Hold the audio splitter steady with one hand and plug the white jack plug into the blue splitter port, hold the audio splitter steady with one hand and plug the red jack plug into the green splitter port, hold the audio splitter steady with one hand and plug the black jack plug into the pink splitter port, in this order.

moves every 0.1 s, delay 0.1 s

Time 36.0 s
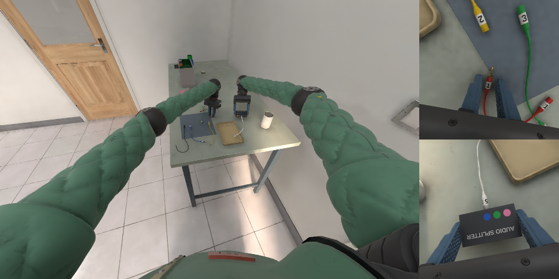C546 R556647455499582443400500502079e596570368 L503653458494599489414500551016e443584353

hold
hold
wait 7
L500500497500500499510
L500499497500500499508
hold
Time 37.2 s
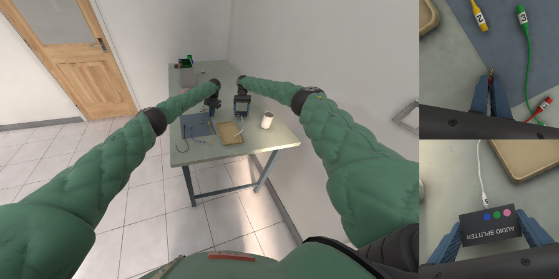C546 R556648454499582443400500502079e596570368 L503654458494599489414500551006e443584353

L498498499
R499498498 L500498500
L501498501
L501499500
hold
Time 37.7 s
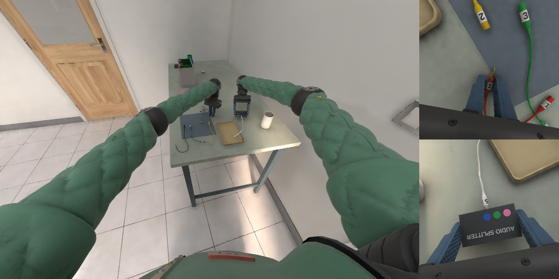C546 R556648454499582443400500502079e596570368 L504653458494599489414501551014e445583353

L499500498
L499500498501500500485
hold
hold
hold
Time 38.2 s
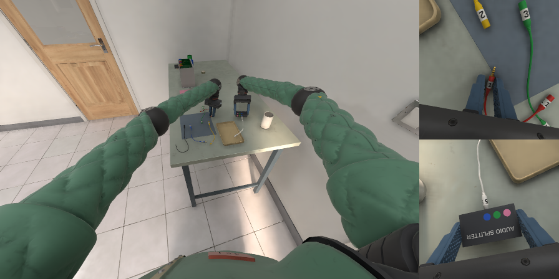C546 R556648454499582443400500502079e596570368 L504654459493599490414500551007e445583353

hold
hold
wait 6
L499496497500501499500
L500491496500502499500
L501479496500504499500
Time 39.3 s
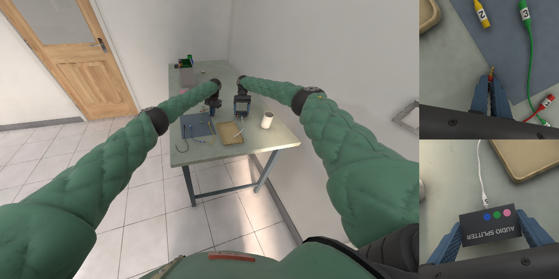C546 R556648454499582443400500502079e596570367 L504653458494599489415500553006e444583353

L503467495500506498500e508483502
L504458493500508497500
L505453493500509497500
L505453493500510497500
L506453493500510497500
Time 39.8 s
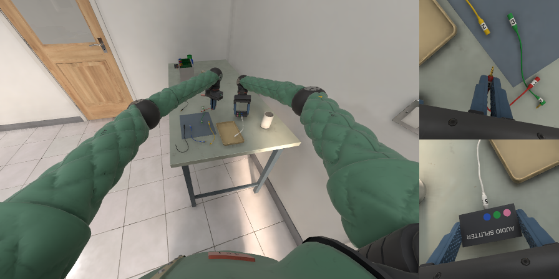C546 R556647454499582443400500502079e596570367 L506632456497600491424503564006e437575355

L506454492500511497500
L507456490501514496500
L512464486502522494500e500488501
L518473480503531492500e498495501
L523485475504541490500e496506499
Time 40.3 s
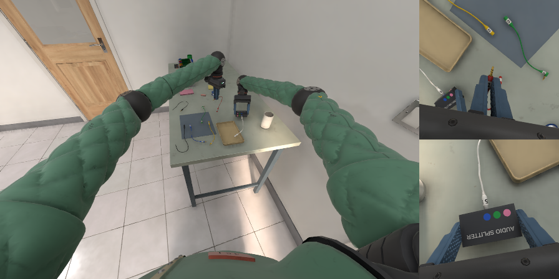C546 R556647454499582443400500502079e596570367 L511614451502600493445506583006e431568355

L526496472506546489500e494513498
L528502471508549488500e493517497
L527502471509548489500e495517497
L528502470511549490500e496516497
L527502471513548491500
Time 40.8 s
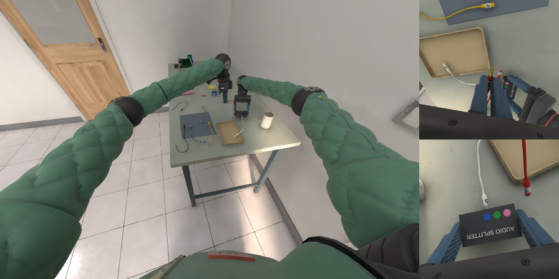C546 R556647454499582443400500502079e596570367 L526613437517598499527496596006e422573354

L527503471514548491500
L527503471516547492500
L527503471518547492500
L528504473519546493500e500516496
L525510481519540492500e502518496
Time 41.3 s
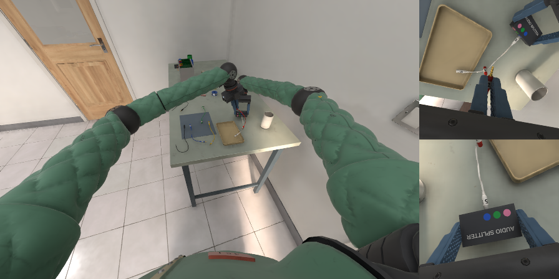C546 R556647454499582443400500502079e596570367 L540615423533594506587467537006e417581352

L522517492516531491500
L515526508511519489500
L509533522506508488500
L505536530502500488500
L504536532500497488500
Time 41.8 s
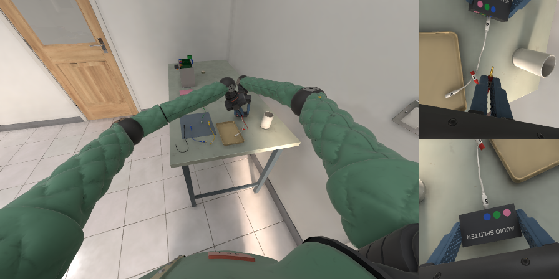C546 R556648455499582443400500502079e596570368 L549628426552585509586449494006e417593349

L503533529500497490500
L502529525500497491500
L503523519500497494500
L502518514500498497500
L501512508e519503501
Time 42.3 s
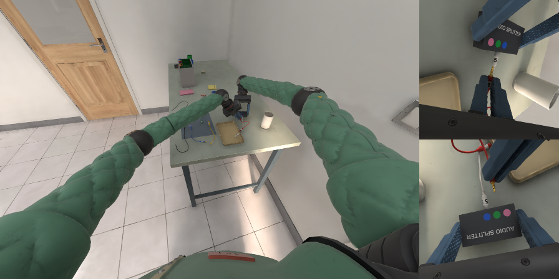C546 R556648454499582443400500502079e596570367 L552645440564576510577436498006e426607344

L501507504e515500501
hold
hold
hold
hold
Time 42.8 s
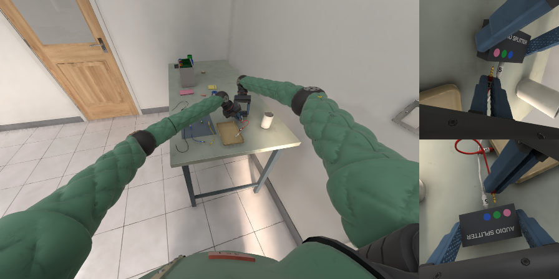C546 R556647454499582443400500502079e596570367 L552647441564576511577436498006e427606345

hold
hold
L500497499
hold
hold
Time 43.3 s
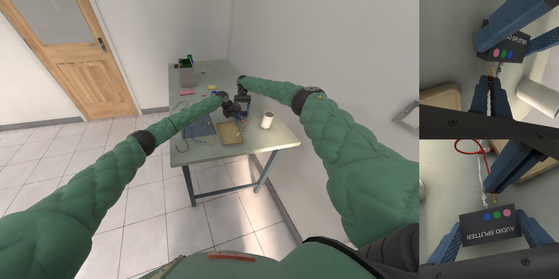C546 R556647454499582443400500502079e596570367 L552647442564576511577436498006e428606345

hold
L499498501
L499497503
L500497504
L500497505
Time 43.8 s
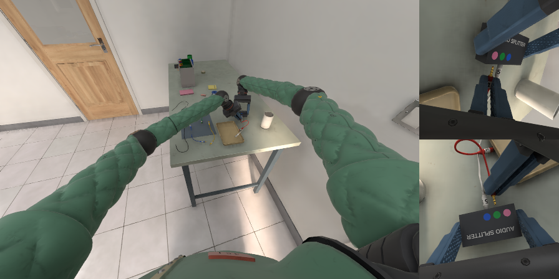C546 R556647454499582443400500502079e596570368 L552647443564576511577436498006e428606345

L499498504
L499498503
hold
hold
hold
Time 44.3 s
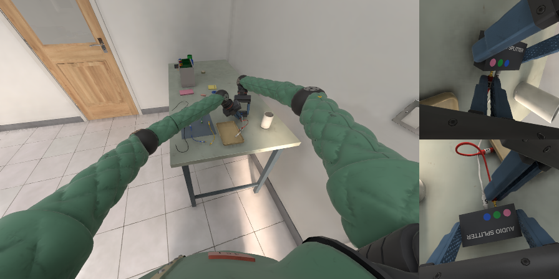C546 R556647454498582443400500502079e596570367 L552647445564576511577436498006e430605345

hold
R499498497 L499498501
R499498496 L499498503
R499499495499499500500 L499498506501499500500
R500499494498499500500 L500498507
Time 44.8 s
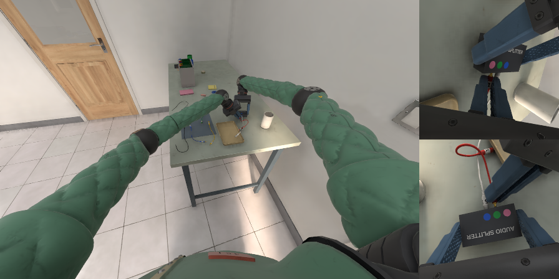C546 R556647454499582443400500502079e596570367 L552647446564576510577436498006e431605346

R499499493 L499498507502498499500
R499499493498499500500 L499498507
hold
R498499493
L498498504
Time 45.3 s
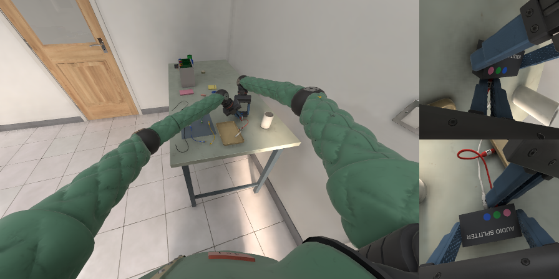C546 R556647454499582442400500502079e596570367 L553647447564576511577436498006e432605346

hold
hold
R498499495499499500500 L498498503501499500500
R498498496499500500500 L498498502
R499498497500500500500 L498498501500500500500
R499498498 L498498499500500500510
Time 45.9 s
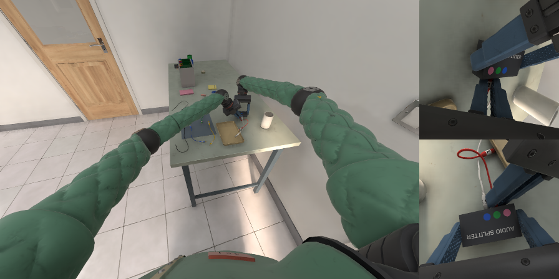C546 R556647454499582442400500502079e596570368 L553647447564576511577436498006e432605346

R499497498500500500500 L499498499500500500508
hold
L499497499
hold
hold
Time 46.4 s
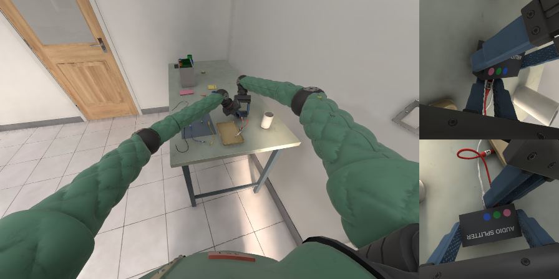C546 R556647454499582442400500502079e596570367 L552647447564576511577436498014e433605346

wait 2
L499497498
L496494497
L492490497500500500503
R499498498 L488481494500500502500
L485473491499500506510
L482465489496496512500e496468512
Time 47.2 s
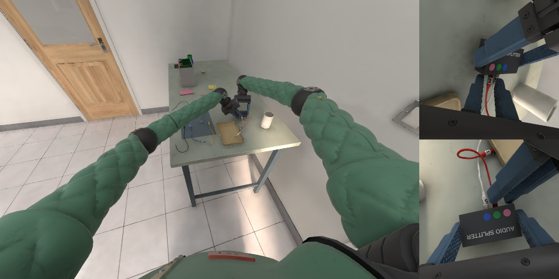C546 R556647454499582442400500502079e596570367 L549642446562578510578437499024e427601347

L479466490491491517503
R500498498 L469473499487481515500
L457488509484471509500
L447496518484465504500
L446498520485463502504e490493501
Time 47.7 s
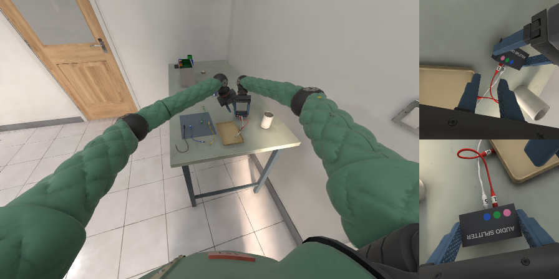C546 R556648455499582442400500502079e595571368 L532631446542591509583458537027e419589350

R499498498 L446498520486462502500
L447497519486462502500
L447498519487461502500
L446498520488460502504
L446499521489460502500e498492501
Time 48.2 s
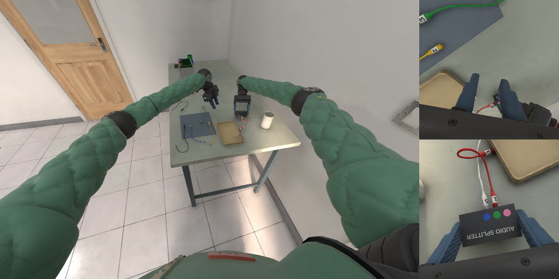C546 R556647454499582442400500502079e596571367 L505631457532594511538476589035e410585349

L445499520490459501500
L445498520491459501500
L446498520492460501503
L447497520493460501500
L446498520494459501500e509492504
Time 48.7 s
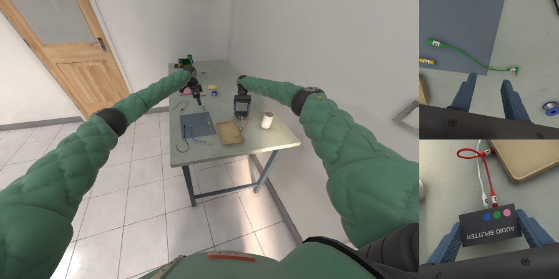C546 R556647454499582442400500502079e596570367 L477631468521597514467494594038e404581348

L447502519495460500500e511492505
L448507519496460500503
L456517515497467500500
L468524511499476500500
L482522505500486500500
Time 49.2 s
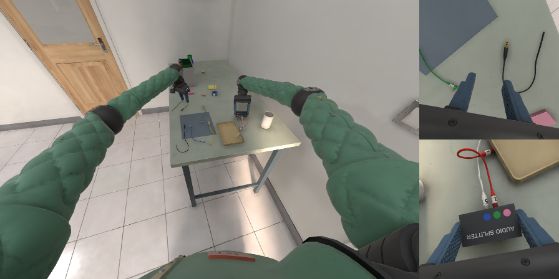C546 R556647454499582442400500502079e596571367 L454635478511598516418500558041e403580349

L493514501
L499504498
hold
hold
L500498499500500500500
